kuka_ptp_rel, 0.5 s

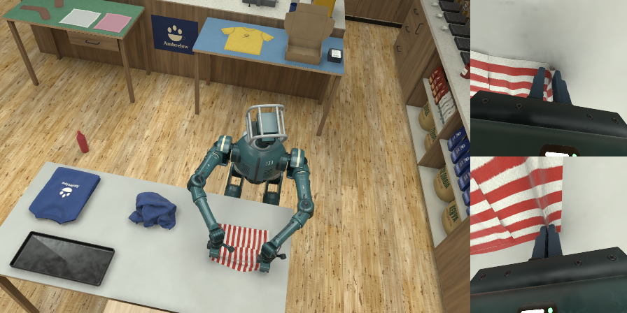R joints 99 16 -110 57 -73 80 -52, 598 -133 827, 1 0 -100, 100 0 1, 2. L joints 92 14 -101 50 99 -83 -54, 610 126 814, 0 -1 -100, 100 1 0, 15. Torso joints 267. Base. Camera 1462 -2 2618, -66 -7 -75, -18 98 7

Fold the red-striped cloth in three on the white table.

R: PTP_REL {A1 -0.02, A2 -0.03, A3 0.00, A4 -0.07, A5 0.01, A6 0.01, A7 -0.03}
R: GRIP(0.0)
L: PTP_REL {A1 0.18, A2 1.06, A3 0.02, A4 2.39, A5 -0.24, A6 0.19, A7 1.30}
L: GRIP(7.2)
